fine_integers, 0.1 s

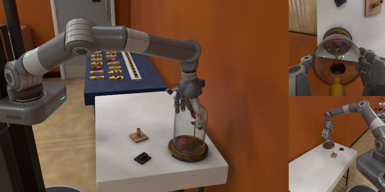R 753 91 184, 10 4 -99, -47 88 -1, 135, tips 0 -79 176, 30 73 178, 0 79 178, -30 73 178. Camera 754 -898 725, -18 89 -42, 98 20 0
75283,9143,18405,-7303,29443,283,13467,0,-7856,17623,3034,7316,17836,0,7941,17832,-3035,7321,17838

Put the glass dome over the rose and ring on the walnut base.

75195,9139,18790,-7304,29440,281,13842,0,-8056,17623,3034,7616,17836,0,8241,17832,-3034,7621,17838
